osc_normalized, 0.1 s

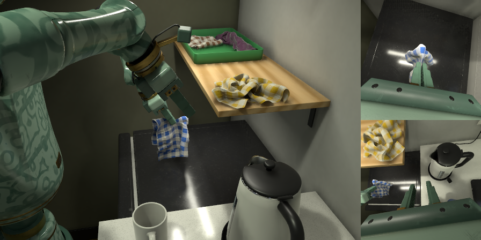R 473 -218 398, 56 8 -83, 13 -99 0, 28. L 505 131 173, 51 -2 -86, -4 -100 0, 3. Base. Camera 348 -768 679, 18 86 -48, 98 -21 -1

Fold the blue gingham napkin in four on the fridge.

[0.000, 0.000, 0.000, 0.000, 0.000, 0.000, 0.50, 0.001, 0.003, -0.002, 0.000, 0.000, 0.000, 0.96, 0.000, 0.000, 0.000]
